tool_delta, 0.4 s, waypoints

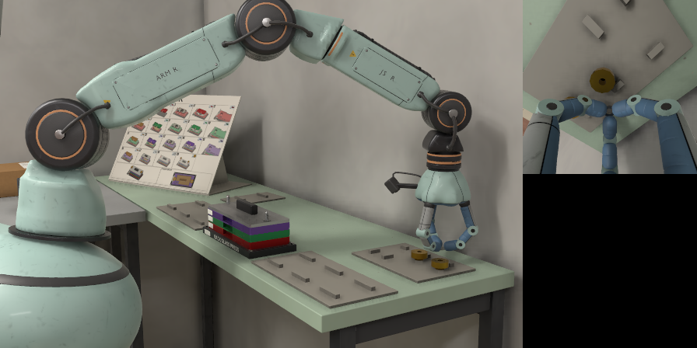R 320 349 1160, -1 100 0, 76 0 65, 10, tips 0 -13 132, 11 6 132, -12 7 132. Base. Camera 374, 0 17 98, 100 2 0

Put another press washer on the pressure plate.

R624459439500500508490t500506496i491495494m509495494 B500500500
